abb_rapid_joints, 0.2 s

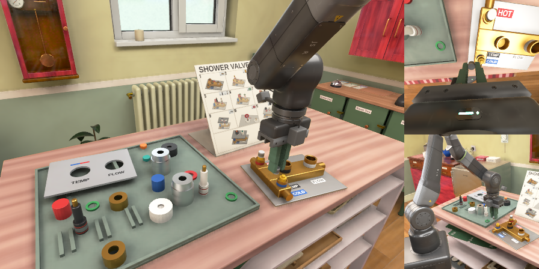R joints -20 32 104 1 44 -13, 455 77 96, 0 1 -100, 53 -85 -1, 16. Torso joints 491. Base. Camera -36 252 418, 89 1 -45, 3 -100 3
MoveAbsJ [-20.0,31.9,104.3,0.9,43.8,-12.6], vmax, fine, tool0;
g_MoveTo 16.4;
Set_torso [490.6];
Set_base [0.0,0.0,0.0];

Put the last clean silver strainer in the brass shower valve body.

MoveAbsJ [-16.8,33.0,103.7,0.3,43.3,-15.4], vmax, fine, tool0;
g_MoveTo 12.5;
Set_base [-0.1,0.0,0.0];
